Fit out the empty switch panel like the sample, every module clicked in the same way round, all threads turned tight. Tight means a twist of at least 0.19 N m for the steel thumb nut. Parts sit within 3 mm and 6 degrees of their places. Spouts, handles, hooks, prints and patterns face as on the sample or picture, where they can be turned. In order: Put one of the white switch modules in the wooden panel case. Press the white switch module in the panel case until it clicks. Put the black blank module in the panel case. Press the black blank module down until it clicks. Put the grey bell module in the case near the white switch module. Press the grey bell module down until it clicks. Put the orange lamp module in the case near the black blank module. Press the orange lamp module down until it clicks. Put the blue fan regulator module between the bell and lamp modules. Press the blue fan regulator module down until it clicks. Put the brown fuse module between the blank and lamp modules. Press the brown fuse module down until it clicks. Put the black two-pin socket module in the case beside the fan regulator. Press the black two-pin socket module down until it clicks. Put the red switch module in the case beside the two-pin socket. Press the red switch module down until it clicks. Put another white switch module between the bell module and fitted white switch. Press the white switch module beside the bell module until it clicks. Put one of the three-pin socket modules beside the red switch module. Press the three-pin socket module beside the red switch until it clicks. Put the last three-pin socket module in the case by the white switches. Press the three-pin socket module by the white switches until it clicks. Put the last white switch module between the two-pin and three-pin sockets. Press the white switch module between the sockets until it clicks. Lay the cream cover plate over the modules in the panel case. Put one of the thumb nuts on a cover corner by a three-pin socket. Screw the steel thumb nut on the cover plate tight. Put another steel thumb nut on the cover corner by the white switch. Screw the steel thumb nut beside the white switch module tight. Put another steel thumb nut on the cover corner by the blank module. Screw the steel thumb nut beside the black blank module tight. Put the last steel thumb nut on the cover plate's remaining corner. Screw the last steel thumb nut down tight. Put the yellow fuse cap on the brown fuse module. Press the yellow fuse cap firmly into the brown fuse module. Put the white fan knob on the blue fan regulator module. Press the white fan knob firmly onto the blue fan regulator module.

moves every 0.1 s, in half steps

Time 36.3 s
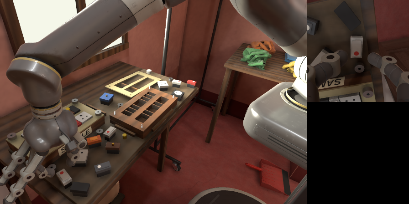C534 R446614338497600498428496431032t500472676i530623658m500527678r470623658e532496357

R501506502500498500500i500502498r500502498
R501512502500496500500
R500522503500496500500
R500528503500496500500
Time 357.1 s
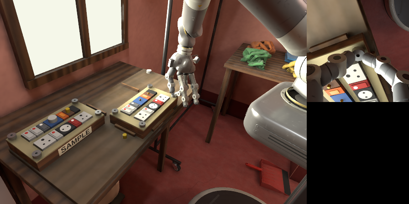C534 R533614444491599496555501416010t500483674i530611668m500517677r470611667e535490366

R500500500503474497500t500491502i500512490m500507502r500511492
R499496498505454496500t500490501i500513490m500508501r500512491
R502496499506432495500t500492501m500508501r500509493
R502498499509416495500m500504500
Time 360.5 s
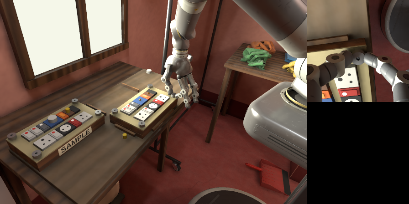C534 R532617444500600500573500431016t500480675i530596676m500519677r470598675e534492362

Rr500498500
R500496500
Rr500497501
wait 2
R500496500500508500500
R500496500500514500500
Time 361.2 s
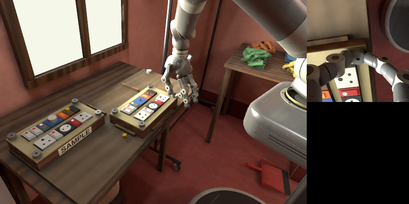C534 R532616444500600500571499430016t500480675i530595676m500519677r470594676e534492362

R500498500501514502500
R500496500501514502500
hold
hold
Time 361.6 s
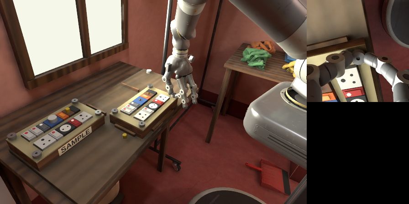C534 R533616444500600500565500424016t500480675i530595676m500519677r470594676e533493361

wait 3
R499496498
hold
hold
R500496500500510500500
R500496500500518500500
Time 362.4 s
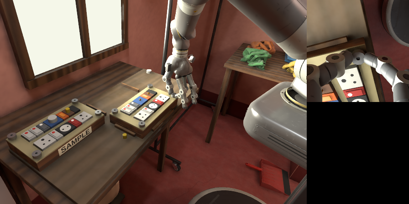C534 R533616444500600500562500422016t500480675i530595676m500519677r470594676e533494361

R499496498500520500500
R499496498500520500500
R500496500
hold
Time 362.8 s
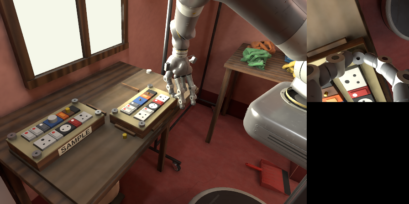C534 R532616444500600500554500416016t500480675i530595676m500519677r470594676e532496360

hold
Rt500516494m500474489
Rt500499500m500499500
Rt500498500m500501500
Rt500497500m500502500
Rt500498499m500502499
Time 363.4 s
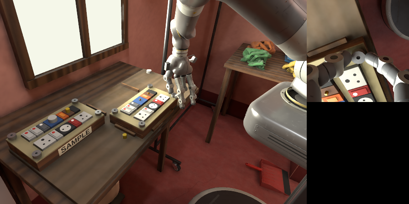C534 R532616444500600500554500416021t500478675i530595676m500522678r470594676e532495360

R500500500500502500500
Rt500499500
hold
Ri500507497r500507497
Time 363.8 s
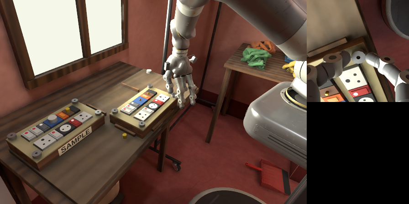C534 R532616444500600500553500415024t500476675i530595676m500523677r470595676e532495360

Rt500498500i500517491m500501500r500516491
Rt500498501i500517490r500517491
Ri500515490r500516490
Ri500512491r500514490
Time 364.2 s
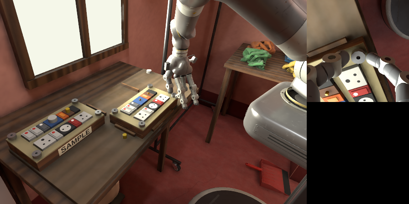C534 R532616444500600500553500415027t500474676i530612667m500524678r470612667e532495360

Ri500512490r500512490
Rr500509493
R502502499i500506495
Rr500503498
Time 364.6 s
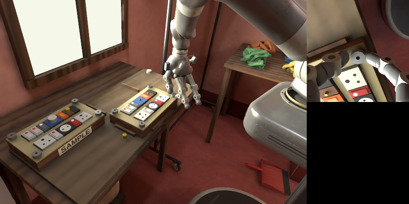C534 R533616444500600500553500415027t500474676i530624657m500524678r470624657e532495360

R500502500
hold
hold
R500498500500496500500t500499500m500501501
R500496500500490500500
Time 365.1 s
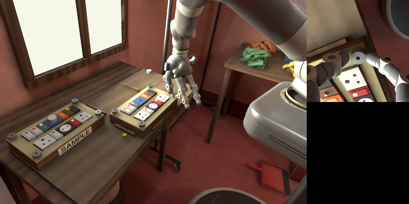C534 R532616444500600500554500416027t500474676i530625657m500524678r470625657e532495360

R500490500500476500500
R501486502500458500500
R501486502500432500500
R500492500500416500500
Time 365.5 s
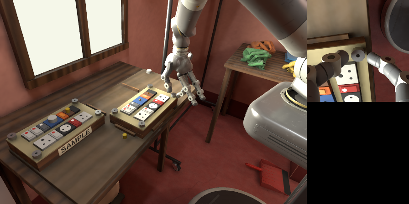C534 R532614444500600500579500438029t500473676i530625657m500525679r470625657e536489362

R500504500500426500500
R502512499500446500500
R500514500500472500500
R500510500
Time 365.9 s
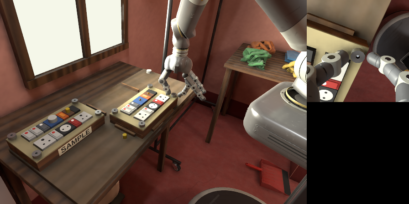C534 R533616444500600500597500476029t500473676i530625657m500525679r470625657e539484367

R500504500500500500500
hold
R500500500
hold
Rt500505500m500495500
Rm500494500
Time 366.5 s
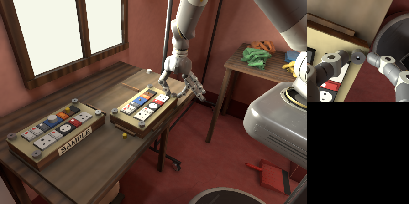C534 R532616444500600500597500476029t500473676i530625657m500525679r470625657e539485368

R500500500500502500500t500505500m500494500
R500500500500504500500t500505500m500498500
Rt500506498i500499501m500490496r500499501
R500500500500502500500t500518492i500495504m500471486r500496503
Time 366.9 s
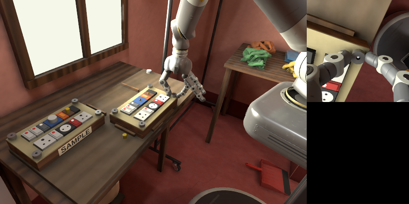C534 R532616444500600500597500474021t500477676i530625657m500521679r470625657e539485367

R502500499500504500500t500528486i500493506m500456475r500492507
R500500500500510500500t500529485i500493506m500455473r500492507
R500498500500518500500t500531484i500492506m500453471r500492506
R500498500500530500500i500492506m500452471r500492506e489518486
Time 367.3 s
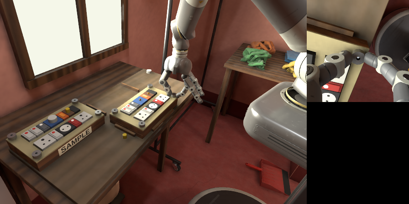C534 R532616444500600500595500469017t500479675i530618663m500520678r470618663e538486367

R502498499500540500500i500492506r500492505
R502498499500542500500i500492505r500492505
R501498502500542500500i500492505r500492505
R501498502500534500500i500493504r500492505
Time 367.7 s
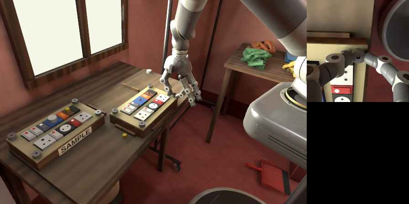C534 R532616443500600500581500442016t500479675i530607670m500519678r470607670e535490363

R503498503500524500500i500492504r500492504
R504498505501514502500m500454472r500495503
Rt500530485i500494503m500455473r500496502
R504498502i500494503r500496502
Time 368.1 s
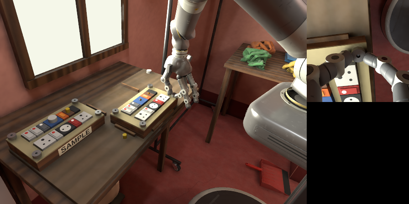C534 R532616444500600500574500433016t500479675i530599674m500518677r470600675e534492362

R504498502500500500500m500456474r500498501
R501500502
Rt500529485r500499500
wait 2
R500500500r500498501
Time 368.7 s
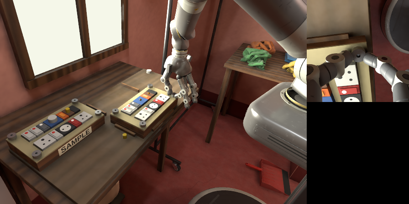C534 R532617443500600500574500433016t500480675i530595676m500518677r470596676e534492362

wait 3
Rt500527487m500458476
Rt500514495m500478491
Rt500499500m500499500
Rt500498500m500501500
Rt500497500m500502500
Rt500497500m500503500
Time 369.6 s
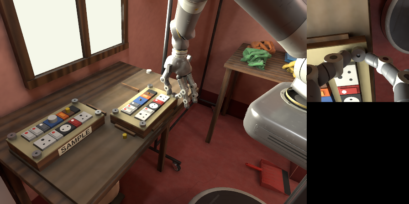C534 R532616443500600500574500433022t500476675i530595676m500522678r470594677e534492362

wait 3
Rt500499499
hold
Ri500502499r500502499
Rt500500501i500514492m500501500r500515492
Rt500498501i500524485m500499500r500524485
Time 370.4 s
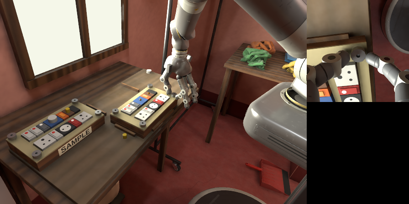C534 R532617443500600500574500433025t500475675i530596676m500523678r470595676e534492362

R503494500t500499501i500526482m500496499r500526482
R504484502t500506498i500514491m500487496r500513491
R500472497500498500500t500512496i500498502m500479492r500498502
R490464488500496500500t500513496m500481493r500492506
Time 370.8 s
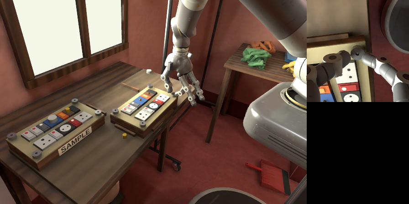C534 R532614444500600500574500433017t500476675i530621660m500517676r470620660e536490361

R475466472500494500500t500497502i500504496m500510503r500505495
R458476454500488500500i500508493m500517506r500509492
R443486436499484498500i500510492
R430494423499480498500i500505496
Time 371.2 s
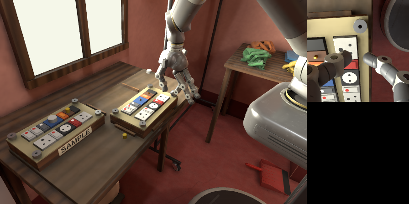C534 R524608434500600500580500439020t500477675i530618663m500520677r470623658e540486351

R423500413500478500500
R418502407500476500500i500505496
R415500404500476500500i500505496
R414500402500476500500
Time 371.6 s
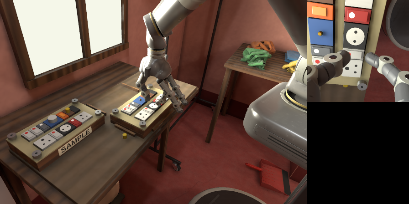C534 R506607414501600500589500454023t500476676i530622659m500522678r470624657e543488337

R419504406498476501500
R424512412498478501500
R433522426498482501500
R444532437498484501500
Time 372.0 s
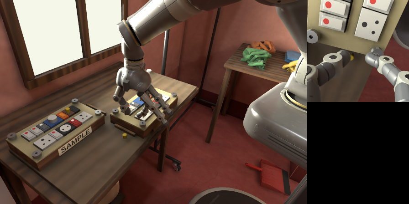C534 R491609396501600500595499468024t500476676i530625657m500522678r470624657e544493328

R461532457500488503500
R477528475500492503500
R490516488
R496506495
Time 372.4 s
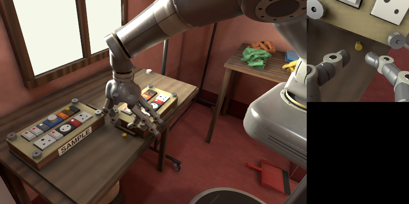C534 R483616388500600500597500476024t500476676i530625657m500522678r470624657e542497326

R500500500
R501500502
hold
hold
hold
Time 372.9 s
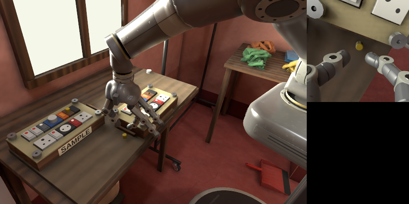C534 R483616387500600500597500476024t500476676i530625657m500522678r470624657e542497326

R501506502
R503514500
R504524499
R503532500
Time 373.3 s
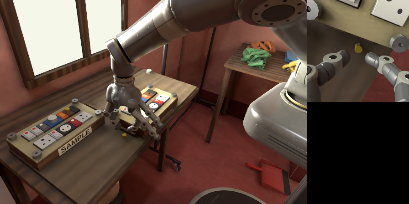C534 R483619387500600500597500476024t500476676i530625657m500522678r470624657e541498326

R503536500
R500534500
R500524500500498500500
R500518500e493516495
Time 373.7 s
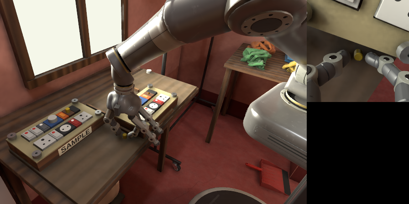C534 R483627387500600500597500476024t500476676i530625657m500522678r470624657e539502327

R500508500500500500500
R502502499
hold
hold
Rt500504500m500496500
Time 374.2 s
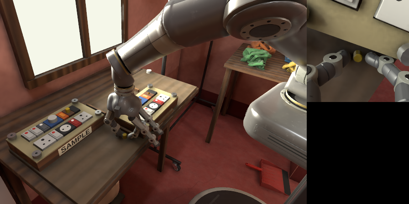C534 R483627387500600500597500476024t500476676i530625657m500522678r470624657e538504326

Rt500505500
Rt500505500m500495500
Rt500505500m500495500
Rt500501500m500499500
Rt500505498i500498502m500493497r500499502
